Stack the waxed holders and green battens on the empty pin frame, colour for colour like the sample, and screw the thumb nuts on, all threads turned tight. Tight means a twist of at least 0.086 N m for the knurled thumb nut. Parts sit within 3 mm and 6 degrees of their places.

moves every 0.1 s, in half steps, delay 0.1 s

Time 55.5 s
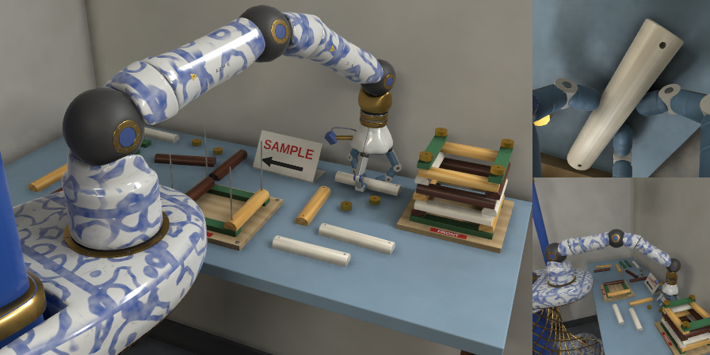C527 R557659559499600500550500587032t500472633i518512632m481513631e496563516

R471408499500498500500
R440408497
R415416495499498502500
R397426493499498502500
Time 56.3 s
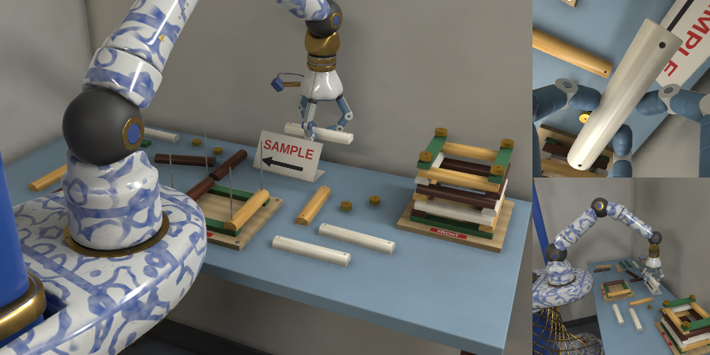C527 R522628557500600501547499588032t500472633i518512632m481513631e468525509

R382454492499496502500
R380462494
R380474494497498501500
R382486492497496501500
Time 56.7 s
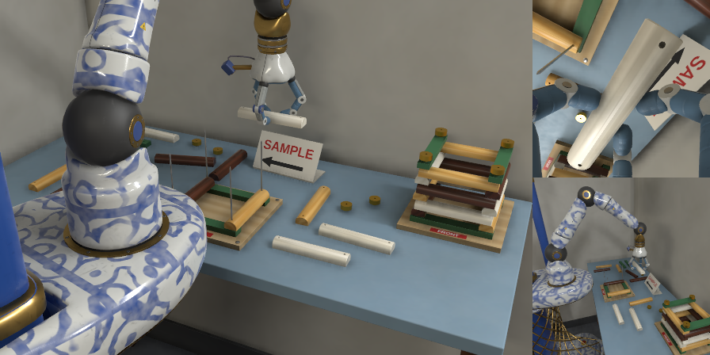C527 R496620556500600501546499589032t500472633i518512632m481513631e454513501

R403494493
R434498495i500495499m500496500
R463498498
R479500499
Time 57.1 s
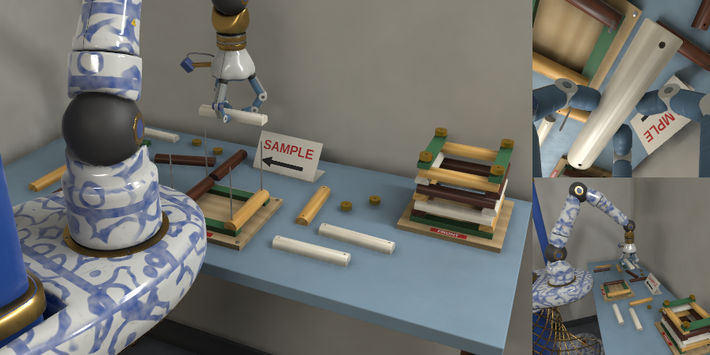C527 R481619555500600501544499590032t500472633i518512632m481513632e448510497

R489500501
R496500501499498502500
hold
hold
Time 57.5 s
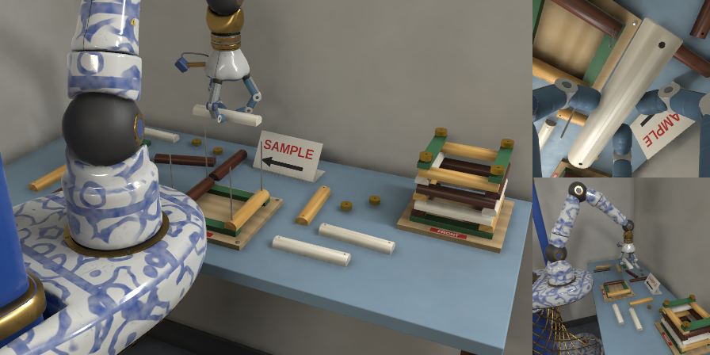C527 R479619555499600500544500590032t500472633i518512632m481512632e447510496

R507504485500502500500
R513508468
R515512461500502500500
R513516462501502498500
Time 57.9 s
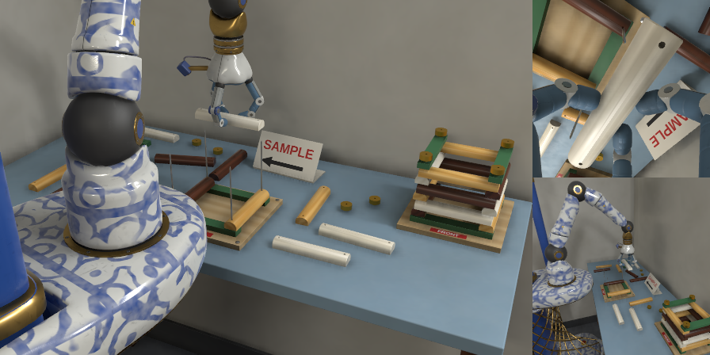C527 R482621550499600500545500589032t500472633i518512632m481512632e448509494

R508518475
R504518489
R501516498e496508513
R499514502
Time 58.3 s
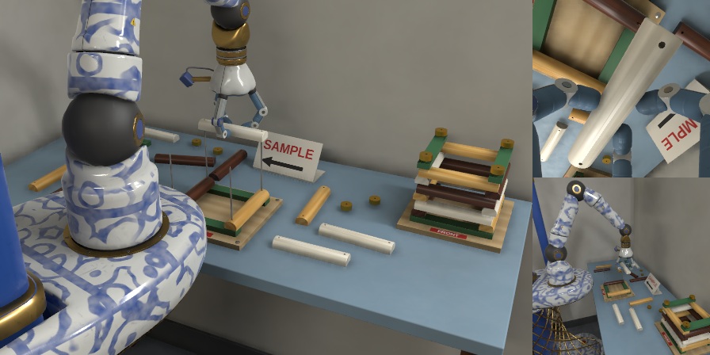C527 R483625546500600501545500589032t500472633i518512632m481512632e449508494

R500508500
hold
hold
hold
R500516500
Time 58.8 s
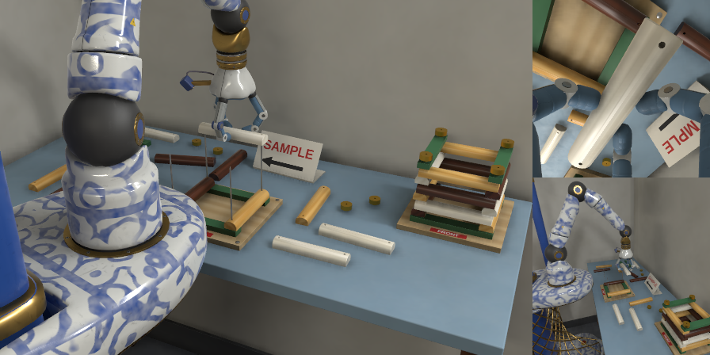C527 R483626546500600500545500589032t500472633i518512632m481512632e448509495

R500534500
R500554500
R500566500
R500570500
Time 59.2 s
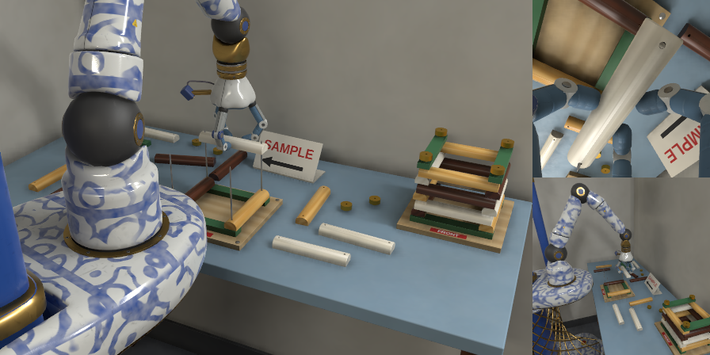C527 R483635546500600500545500589032t500472633i518512632m481512632e450514502

R500568500
R501564498
R500556500
R500538500
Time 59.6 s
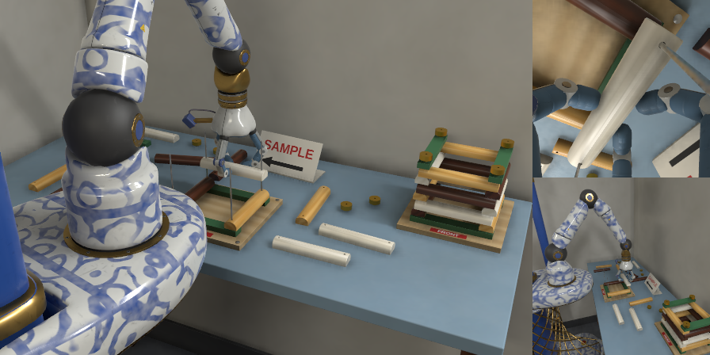C527 R483649546500600500545500589032t500472633i518512632m481512632e454521510

R500522500t500505498i500497500m500497499
R501510498t500502500i500499500m500499500
Rt500499500i501500500m499500500
R500500500t500498500i501501500m499501500
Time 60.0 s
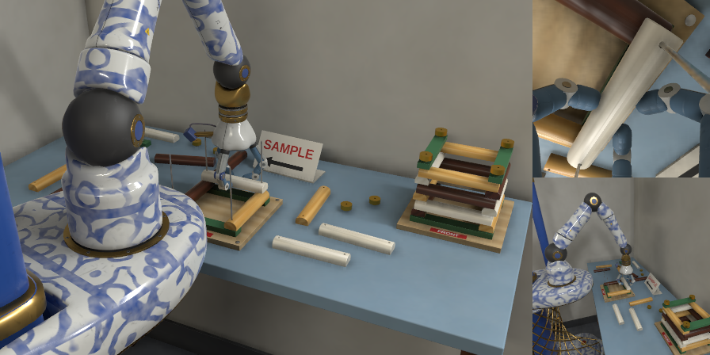C527 R483654546500600500545500589033t500472633i518512632m481512632e455522512

Rt500498500i502501500m498501500
Rt500498500i503501500m497501500
Rt500495501i507503500m494503500
Rt500497501i507503500m494503500
Rt500499499
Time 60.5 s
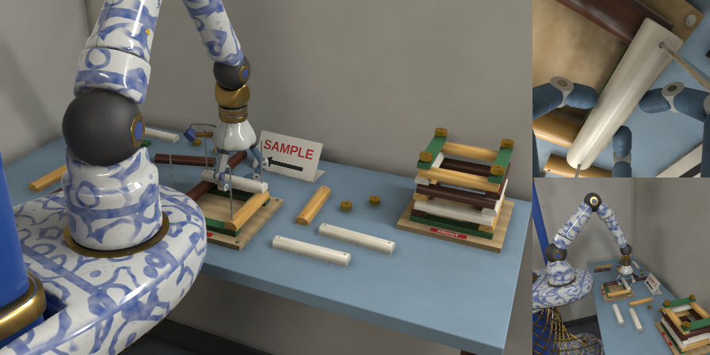C527 R483654546500600500545500589040t500468633i522514632m477514632e455522512

hold
Rt500501499m499500500
Rt500501500
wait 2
R500480500i500499500m500499500
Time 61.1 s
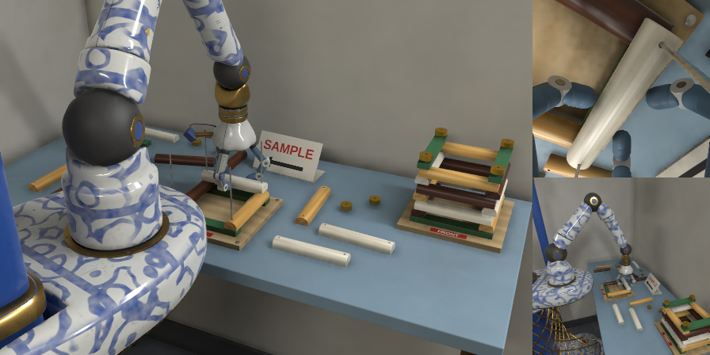C527 R483654547500600500545500589047t500468633i527516632m473516632e455522512

R500456500t500503500i497498499m503498499
R501426498t500502500i499499500m501499500
R501402498t500501500i499499500m501499500
R504388495t500502499i496498499m504498499
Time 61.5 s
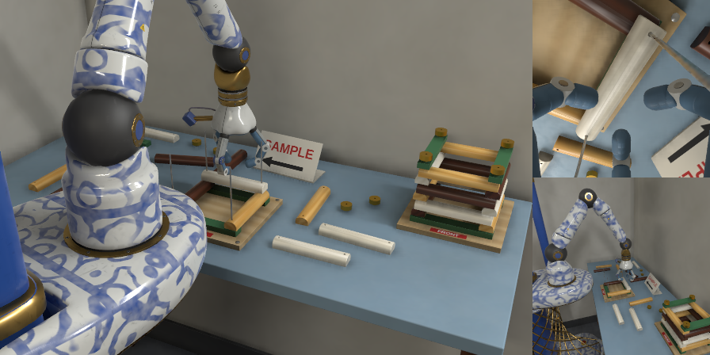C527 R483642547500600501545499589044t500470633i526515632m474515632e453517506

R513388487t500498500i500500501m500500501
R535412463t500502499i497498499m503498499
R561440438t500500501i502501501m498501501
R577470420t500501500
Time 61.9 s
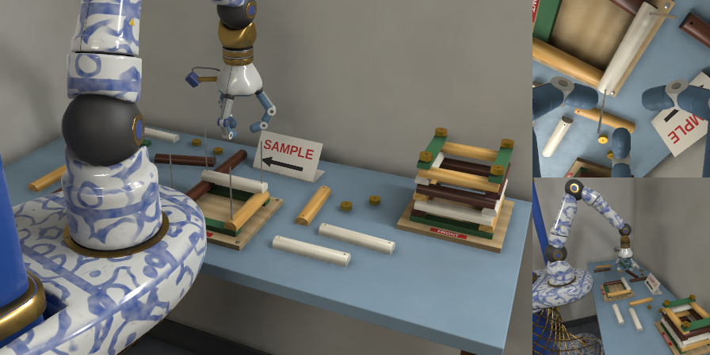C527 R488621541500600501545499589040t500470632i524514632m476514632e449507491

R583492414i502501501m498501501
R582508411
R582518413
R580532417e539512509
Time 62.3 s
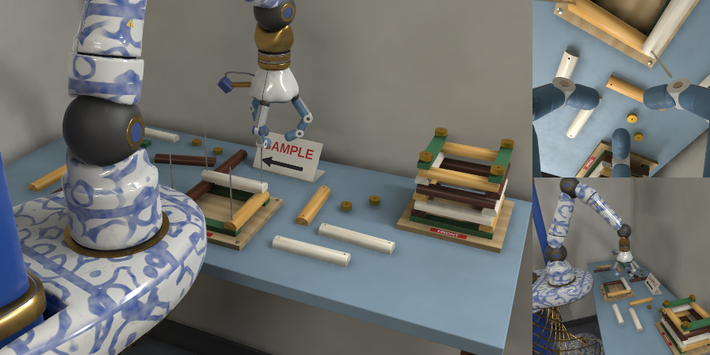C527 R507621520500600501545499589043t500471632i526515633m474515633e457505483

R577546420e548520520
R574554423498498499500
R575556422
R577554422
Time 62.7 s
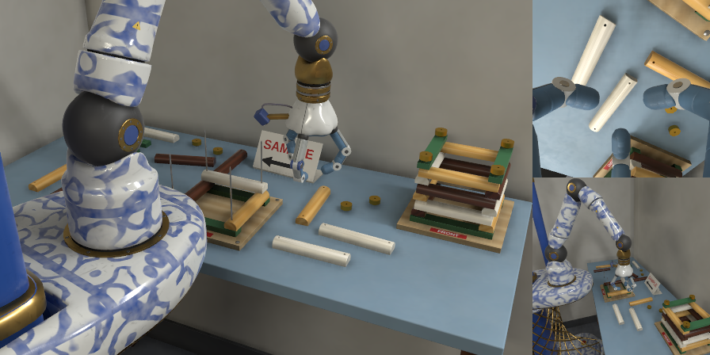C527 R521630505499600500544500590043t500471632i526515633m474515633e465509486

R575554422
R575554422
R574554423
R568556430
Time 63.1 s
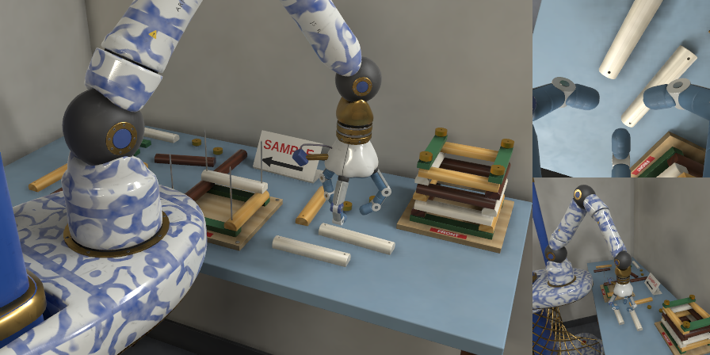C527 R539644486499600500544501590043t500471632i526515633m474515633e487519484

R556558441501500498500
R535554463
R515544486
R503524499
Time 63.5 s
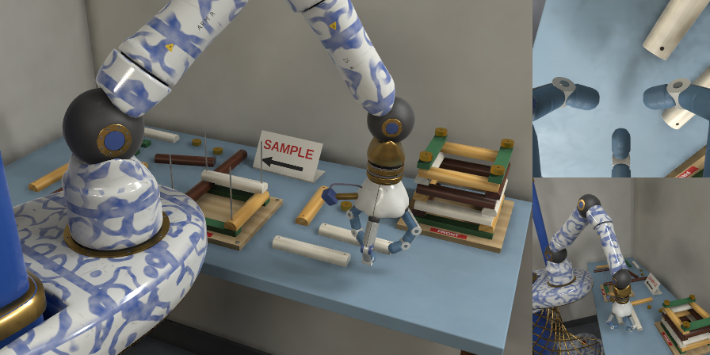C527 R547655477499600500544500590043t500471632i526515633m474515633e498527481

hold
hold
hold
hold
R500500500
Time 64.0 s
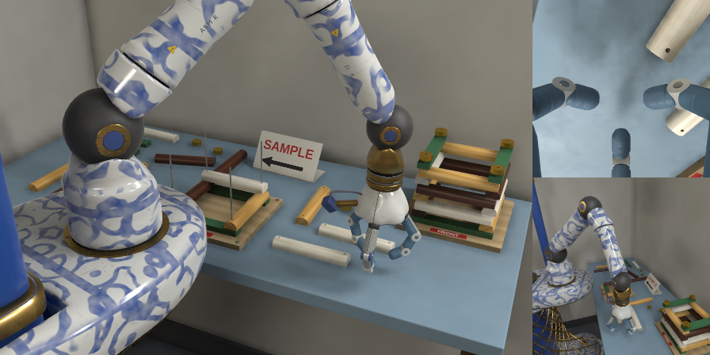C527 R547656477500600500544500590043t500471632i526515633m474515633e499528481

B500503500
B499511500
B498522500
R497498501 B497533500
B497541500
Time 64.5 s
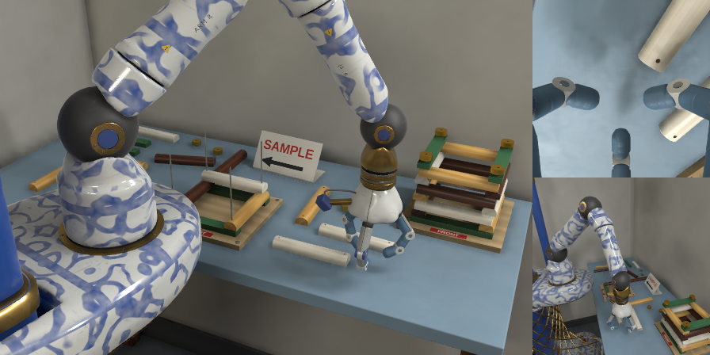C527 R542656481500600500544500590043t500471632i526515633m474515633e491528486

B496545500
B496545500
B496544500
B497538500
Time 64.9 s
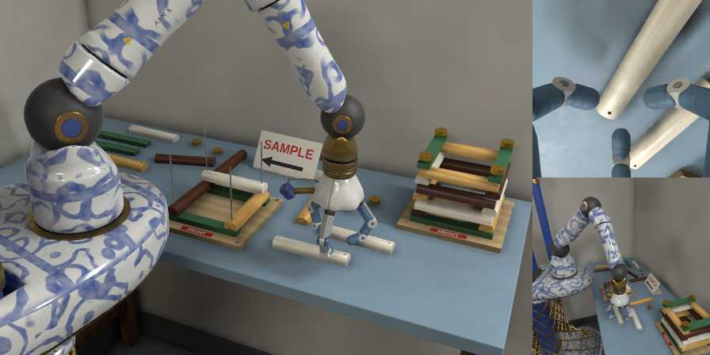C527 R526656491500600500544500590043t500471632i526515633m474515633e476528496

B498529499
B499517500
hold
hold
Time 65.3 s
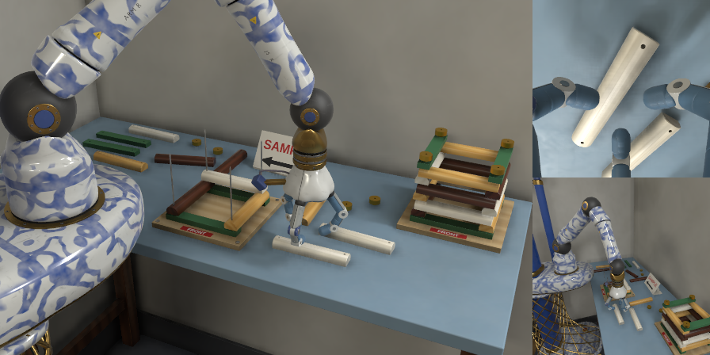C527 R517656497500600500544500590043t500471632i526515633m474515633e469528501

hold
hold
hold
hold
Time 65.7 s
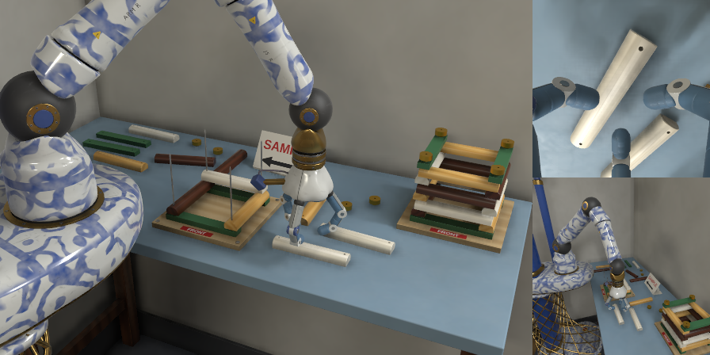C527 R517656497500600500544500590043t500471632i526515633m474515633e469528501

R508518494
R515536488
R514540490500498500500
R508532494
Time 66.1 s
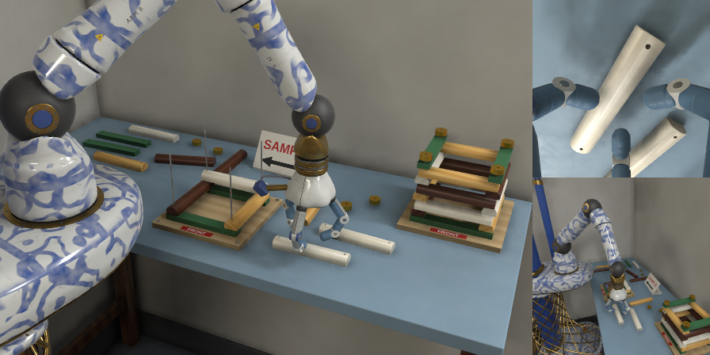C527 R519660496500600500544500590043t500471632i526515633m474515633e472531500

R503518499
hold
hold
Rt500504500i498499500m502499500
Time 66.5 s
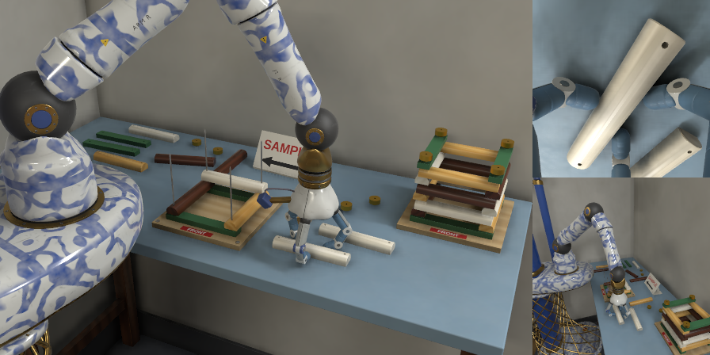C527 R520664495500600500543500590043t500471632i526514633m474514632e475534500

Rt500506500i496498500m504498500
Rt500501500
Rt500499500i496497500m499500500
Ri496497500
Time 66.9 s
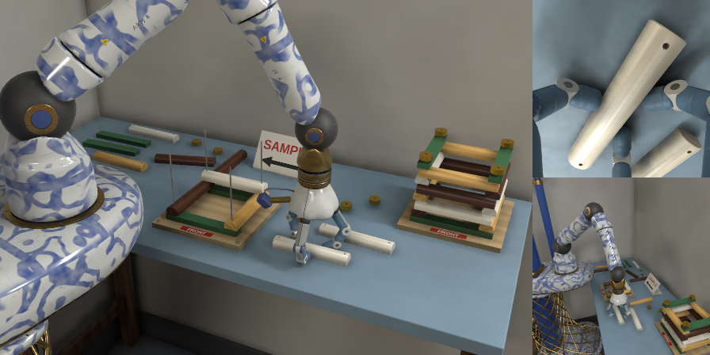C527 R520664495500600500543500590038t500472633i522514633m477514633e474534500

Ri498498500
Rt500503499i498498499m504498499
Rt500505498i496497497m507496497
R500498500
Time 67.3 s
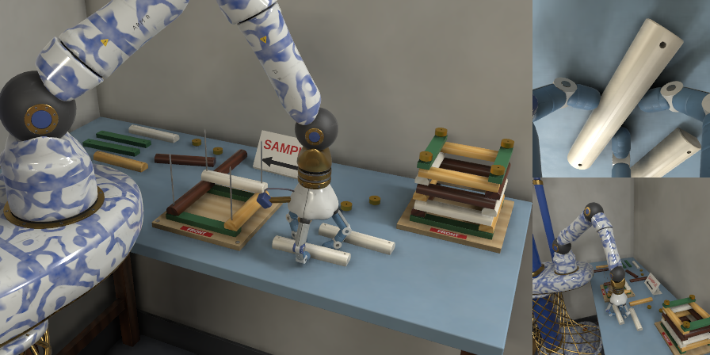C527 R520664495500600500543500590035t500472633i520513632m478513632e475534500

R500486500t500505498i496496498
R500468500t500506498m502497500
R498442499i498496499
R495420503t500505498m501496500
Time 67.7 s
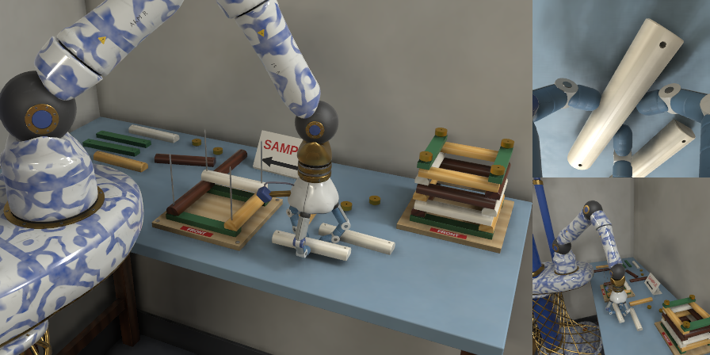C527 R520658495500600500544500590032t500473633i518513632m481513632e471529500

R482402511
R469392517
R457390521
R452394524i499495498
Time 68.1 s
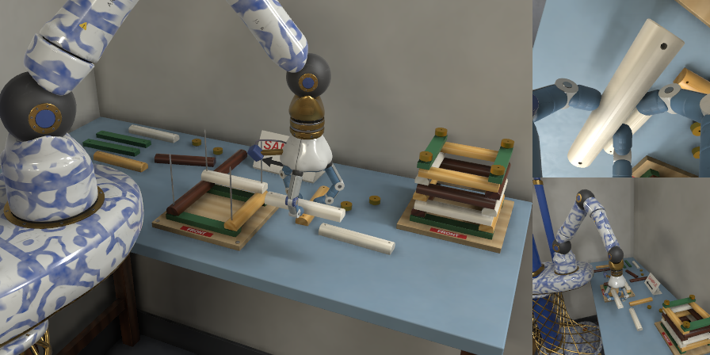C527 R515638498501600500543499590032t500473633i518512632m481513632e460519499

R439408532
R423426542
R408456549i500495499m500496499
R399480555
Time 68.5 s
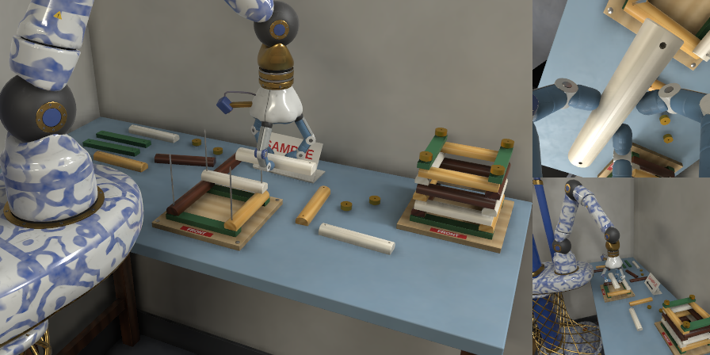C527 R498620507501600500544499590032t500472633i519512632m481513632e436505494

R395494556
R392498557
R398500554
R408502547
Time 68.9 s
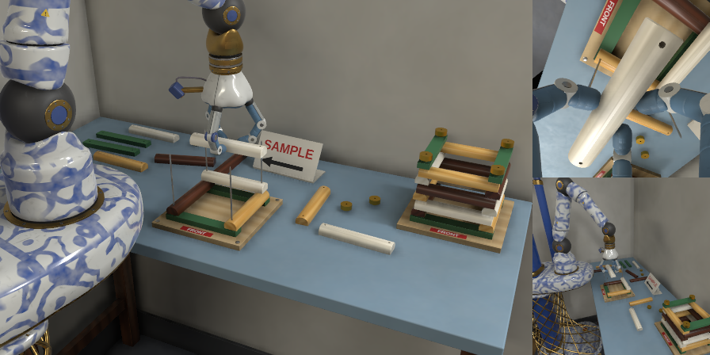C527 R476619519501600500544500590033t500472633i519512632m481512632e424501489

R434500535
R459500522
R477500511
R487500506
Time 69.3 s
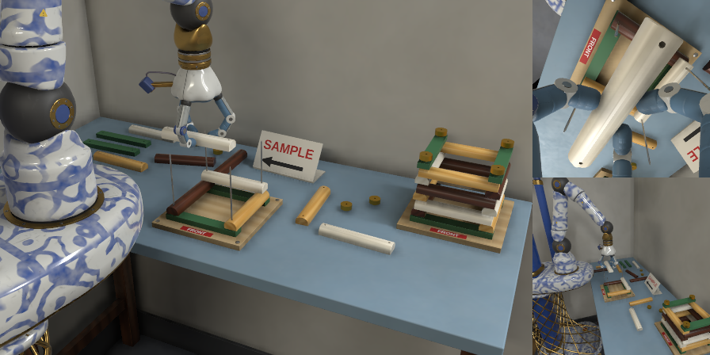C527 R466619524500600500544500590033t500472633i519512632m481512632e420500487

R494500504
hold
hold
hold
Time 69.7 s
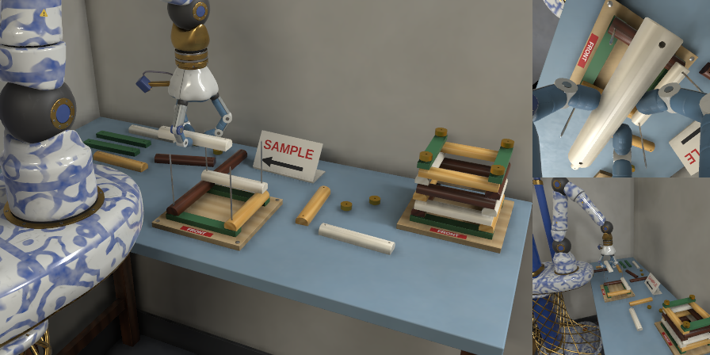C527 R465619525500600500544500590033t500472633i519512632m481512632e420500487

R505504485500502500500
R510508470
R513512462501504498500
R513516462
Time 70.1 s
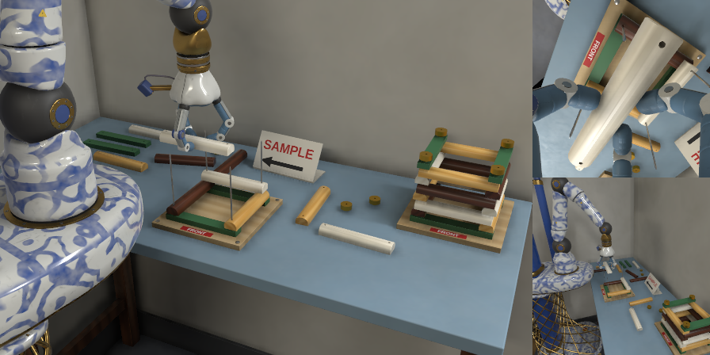C527 R467620521500600500545500590033t500472633i519512632m481512632e421500486

R508518475
R503518491
R500516500
R499514502
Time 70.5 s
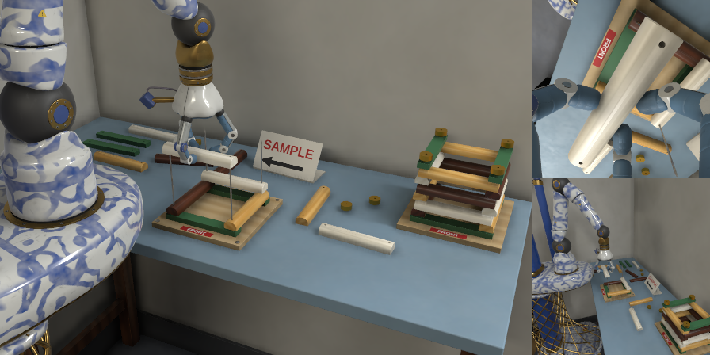C527 R468624517501600500546499589033t500472633i519512632m481512632e422500487

R500508500
hold
hold
R500516500
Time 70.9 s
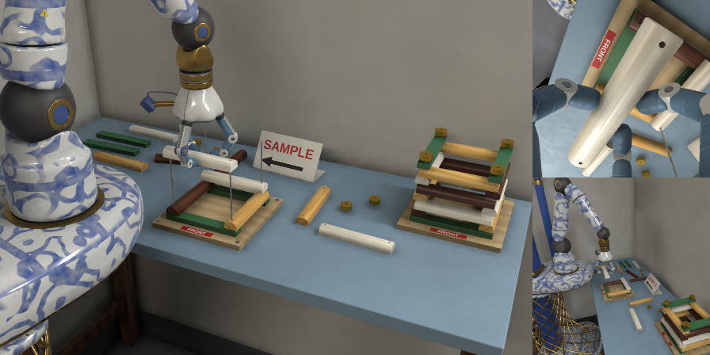C527 R468626517501600500546499589033t500472633i519512632m481512632e423501488

R500536500
R500554500
R500564500
R500568500
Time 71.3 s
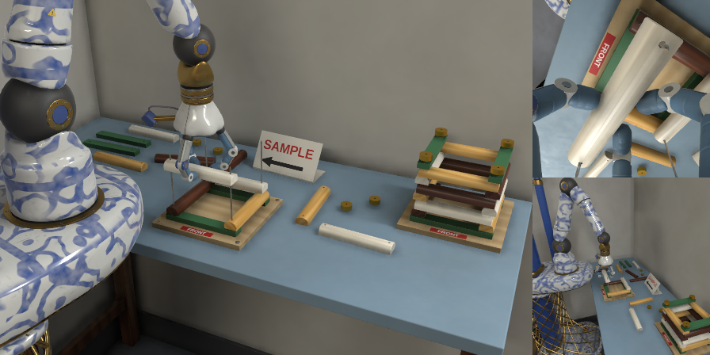C527 R468637517501600500546500589033t500472633i519512632m481512632e430504497

R500568500
R500564500
R500556500
R500538500
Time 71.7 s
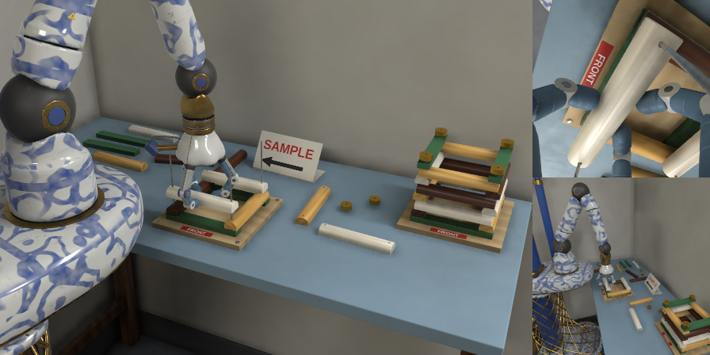C527 R468651517500600500546500589033t500472633i519512632m480512632e442511506

R500522500t500505498i499497499m499497499
R500510500t500502499i500499500m500499500
Rt500499500i501500500m499500500
Rt500499500i501501500m499501500
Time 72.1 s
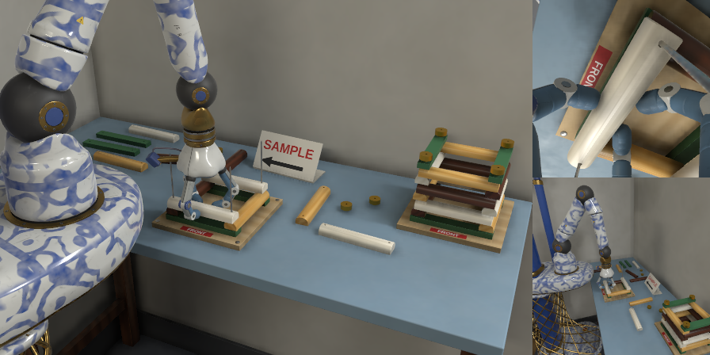C527 R468654517501600500546499589035t500470633i520512632m480513632e445513507

Rt500498500i502501500m498501500
Rt500498500i503501500m497501500
Rt500495501i507503500m494503500
Rt500496501m494503500
Rt500499499i505503500
Rt500502499m498501501
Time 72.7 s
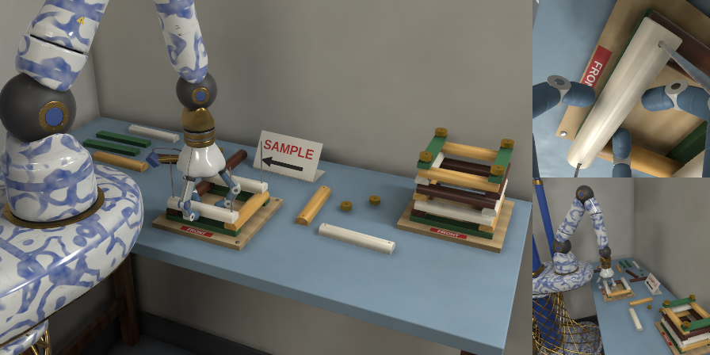C527 R468654517501600500546499589045t500466634i525515632m475515632e445513507

Rm499500501
hold
hold
R500480500i499499500m501499499
R500458500t500503499i496498499m504497498
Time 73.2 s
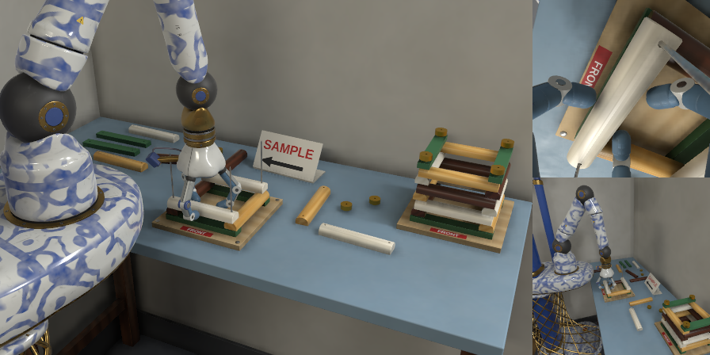C527 R468653517501600500546499589048t500468633i527516632m473516633e444512506

R498430499t500502500i498499500m502499500e429462474
R500408500t500501500i499499500m501499500e414456454
R504392501t500502499i497498499m503498499
R513392498t500498500i500500501m500500501
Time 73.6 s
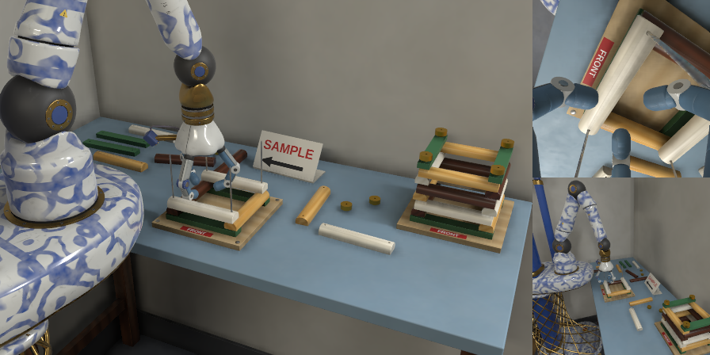C527 R468637517501600501545499589043t500470633i525515632m475514632e427503496

R544408494497502501500t500502499i497498499m503499499
R579434491t500500501i502501501m498501501
R605466489497502501500
R614490487
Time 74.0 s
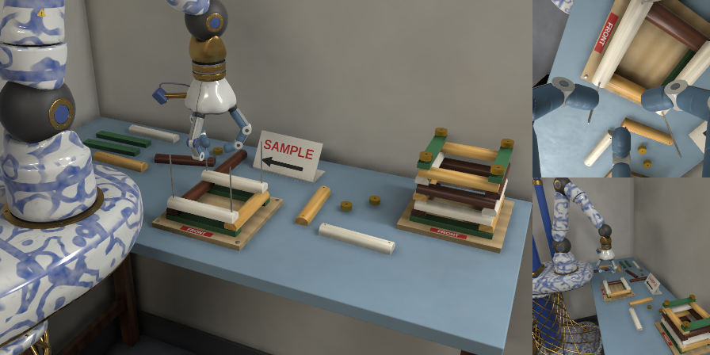C527 R480619515500600501546499589041t500471632i524514632m476514632e427502491

R618504487500502500500
R617512484501504498500
R608534485
R601558487
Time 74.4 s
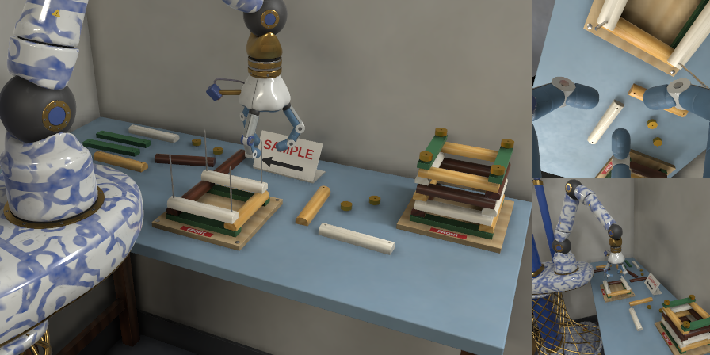C527 R504621512500600500548500588043t500470633i526515633m474514633e443510501

R594572489501502498500
R592576489
R592576489
R590576490
